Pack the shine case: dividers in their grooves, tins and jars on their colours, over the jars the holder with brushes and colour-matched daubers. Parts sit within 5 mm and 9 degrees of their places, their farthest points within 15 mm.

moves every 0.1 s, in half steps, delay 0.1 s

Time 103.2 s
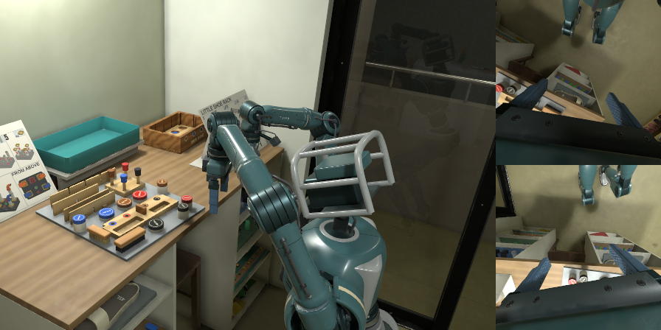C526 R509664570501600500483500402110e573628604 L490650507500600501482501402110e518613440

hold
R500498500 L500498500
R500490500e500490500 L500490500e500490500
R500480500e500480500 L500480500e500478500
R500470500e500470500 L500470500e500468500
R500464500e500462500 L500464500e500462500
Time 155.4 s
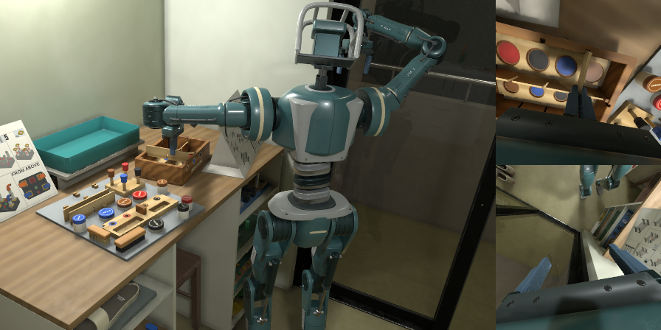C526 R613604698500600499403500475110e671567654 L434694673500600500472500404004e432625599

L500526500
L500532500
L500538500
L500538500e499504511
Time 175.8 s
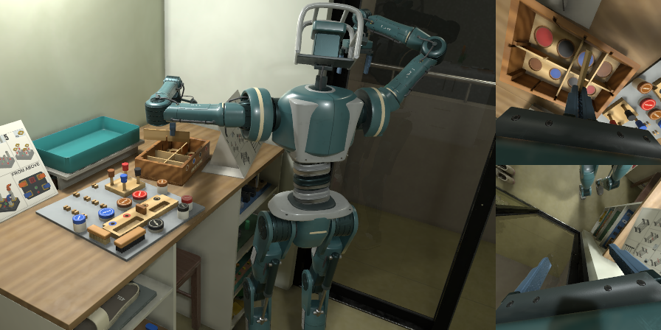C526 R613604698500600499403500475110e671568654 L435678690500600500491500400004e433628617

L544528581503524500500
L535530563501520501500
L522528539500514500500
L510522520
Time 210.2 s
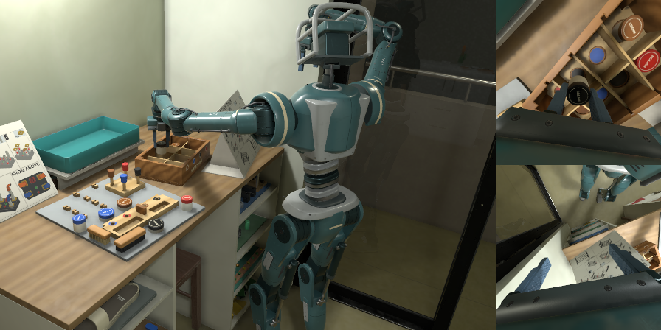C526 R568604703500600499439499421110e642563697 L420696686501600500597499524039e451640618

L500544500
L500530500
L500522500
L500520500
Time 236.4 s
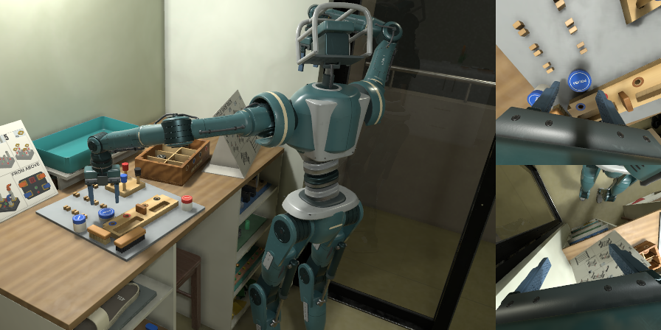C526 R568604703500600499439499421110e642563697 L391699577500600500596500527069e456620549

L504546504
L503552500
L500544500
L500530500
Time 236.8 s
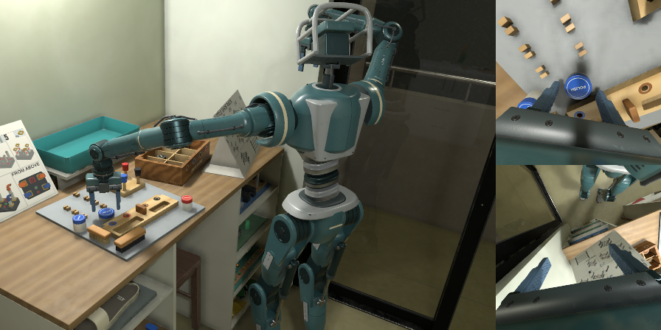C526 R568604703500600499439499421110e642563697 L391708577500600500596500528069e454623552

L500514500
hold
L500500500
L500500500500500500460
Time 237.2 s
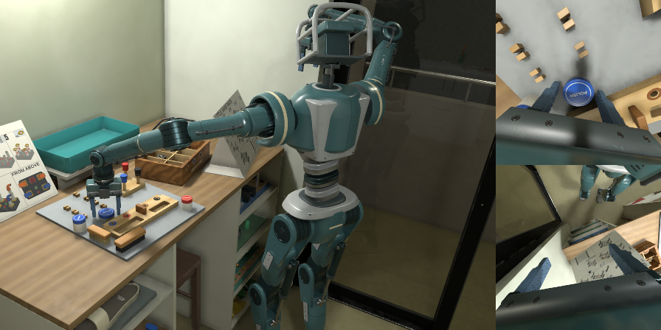C526 R568604703500600499439499421110e642563697 L391711577500600500596500528069e454624552

L500500500500500500460
L500500500500500500460
L500500500500500500460
L500500500500500500490
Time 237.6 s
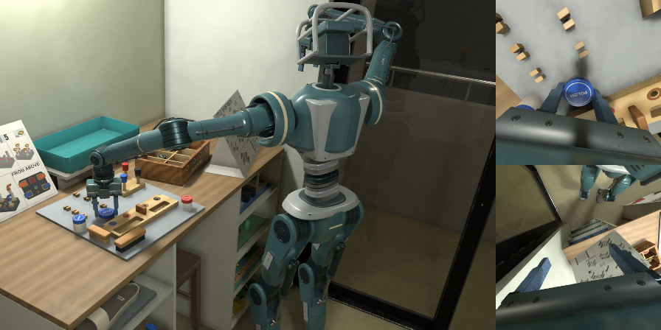C526 R568604703500600499439499421110e642563697 L391711577500600500596500528052e454624552

L500500500500500500490
L500500500500500500490
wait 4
L500488500
L501472501
L506448516
L515434535
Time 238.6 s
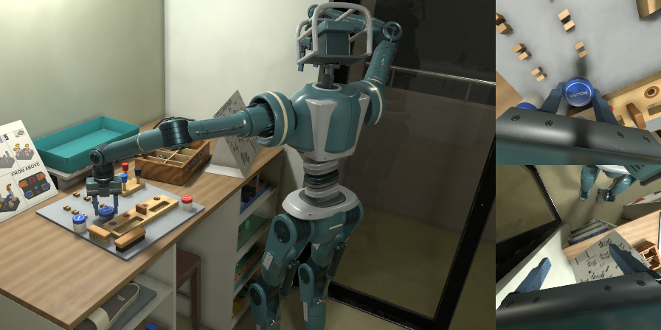C526 R568604703500600499439499421110e642563697 L391707578500600500596500527052e455621551

L528436558
L537446577
L543456588500502500500
L545464591
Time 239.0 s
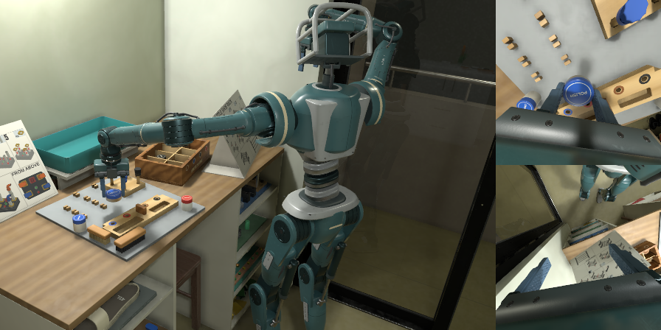C526 R568604703500600499439499421110e642563697 L398694591500600500596500527052e456619549

L548472594
L546476596
L546480596
L546484596500502500500
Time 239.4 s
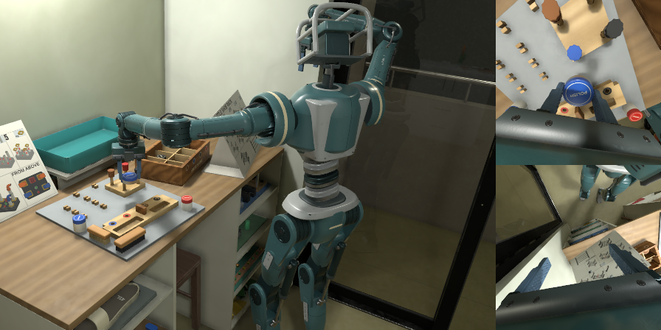C526 R568604703500600499439499421110e642563697 L408688611500600500596500527052e453622554

L548486597
L548488597e476524554
L548490597e477518561
L548490597
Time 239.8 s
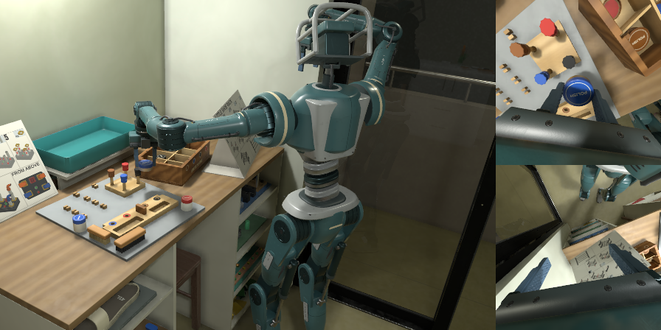C526 R568604703500600499439499421110e642563697 L418686632500600500597500526052e448628565

L549496596501502499500
L548498597
L548500597
L548502597
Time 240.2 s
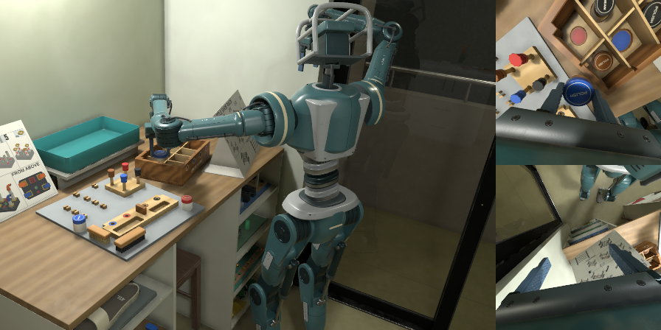C526 R568604703500600499439499421110e642563697 L428685652501600500597499525052e445633582

L546506596501502501500
L545510591
L540516580
L530522562
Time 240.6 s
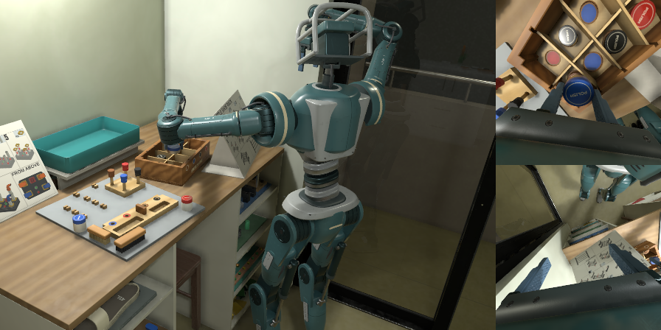C526 R568604703500600499439499421110e642563697 L438686672500600500597500524052e446637599

L519522539
L509520519
L503512506
L501504501
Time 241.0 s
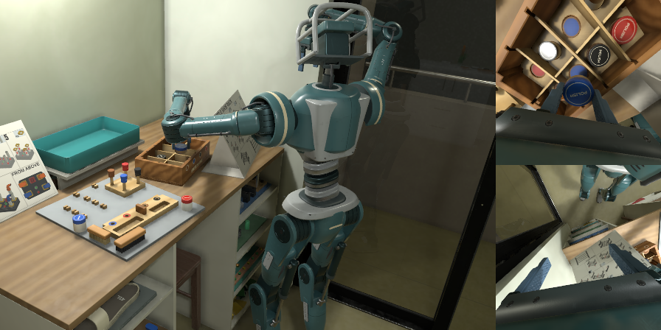C526 R568604703500600499439499421110e642563697 L442691680500600500597500524052e447639605

hold
hold
L501510499
L500524497
L500542497
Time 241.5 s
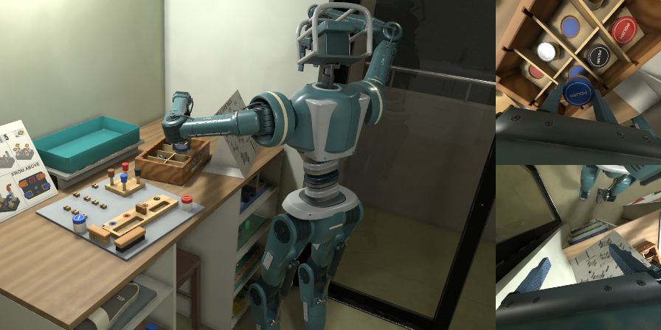C526 R568604703500600499439499421110e642563697 L442692680500600500597500524052e447640604

L500556500
L501560501
L500552500
L499538499
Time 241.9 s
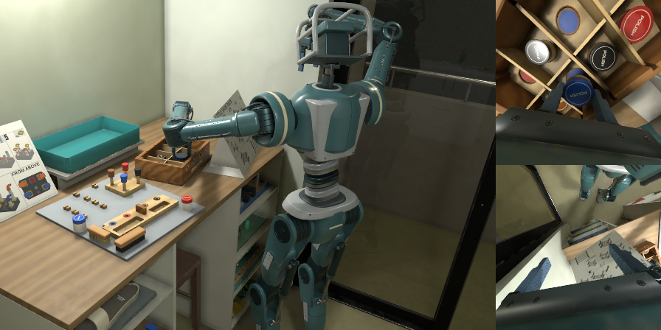C526 R568604703500600499439499421110e642563697 L442704680500600500597500524052e449645605

L500528500
L500522500
L500518500
L500514500
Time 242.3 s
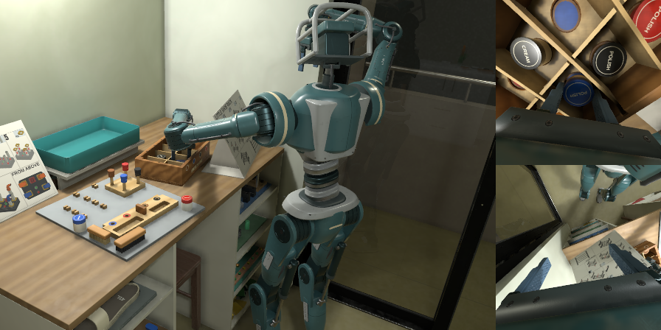C526 R568604703500600499439499421110e642563697 L442710680500600500597500524052e449647605

L501512501
L500508500
hold
hold
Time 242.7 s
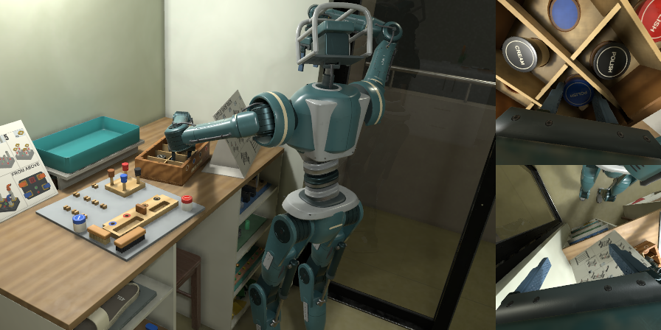C526 R568604703500600499439499421110e642563697 L442712680500600500597500524052e450647605

L501502499499500499510
L501502499499500499507
L500502500
hold
L500494500
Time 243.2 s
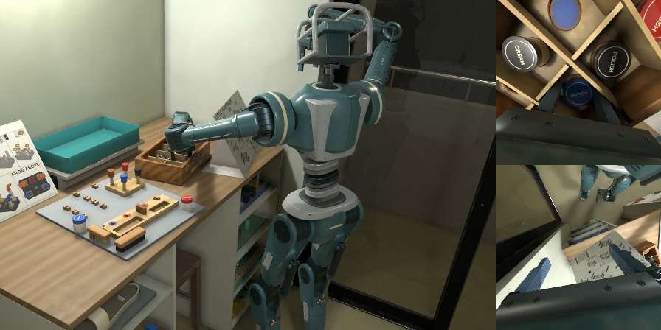C526 R568604703500600499439499421110e642563697 L442712680501600500597499524058e450647606

L500480500
L500454500
L500428500
L503418494
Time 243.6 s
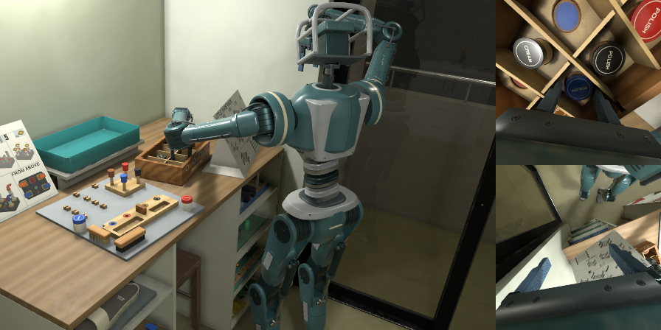C526 R568604703500600499439499421110e642563697 L442703680501600500597499524059e449644605

L505424482
L506438456500496500500
L512456427500494500500
L517474403500492500500
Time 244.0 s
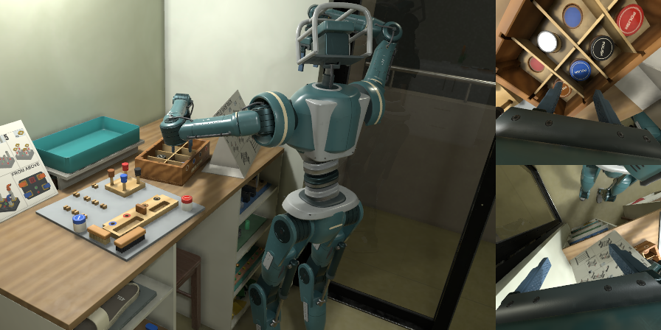C526 R568604703500600499439499421110e642563697 L443690671500600500596500526059e446639595

L521484395500492500500
L522490391499492499497
L522496391499492499500
L522500391499492499500
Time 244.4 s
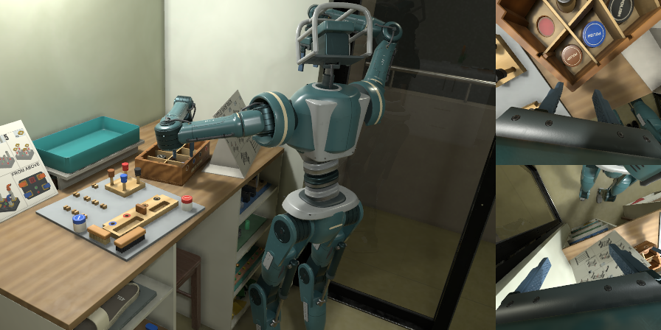C526 R568604703500600499439499421110e642563697 L448687648500600500595500532056e447632572

L522504391499492499500
L522508391499492499500
L522510391499492499500
L521514392499492499500e557436408
